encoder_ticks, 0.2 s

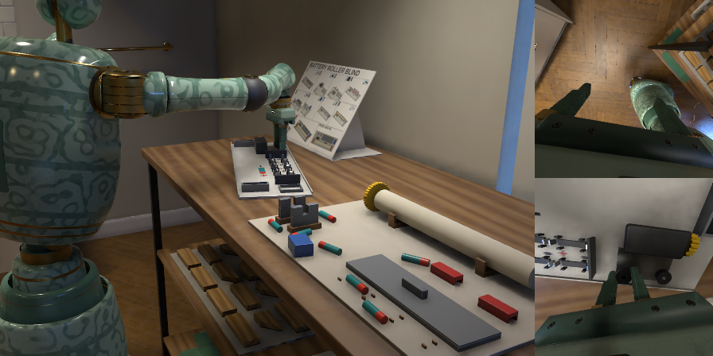R joints 99 31 -82 57 -133 112 -163, 665 -285 37, 0 0 -100, 48 88 0, 24. L joints 112 90 -81 132 147 -128 89, 361 381 128, 0 0 -100, 0 -100 0, 110. Torso joints 206. Base. Camera -699 -1231 442, 77 56 -30, 59 -81 -1
3177,2405,1113,2692,535,3320,191,24,3318,3072,1130,3554,3719,594,3062,110,206,0,0,2048

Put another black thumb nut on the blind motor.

3170,2407,1114,2695,535,3312,196,13,3318,3072,1130,3554,3719,594,3062,110,206,0,0,2048
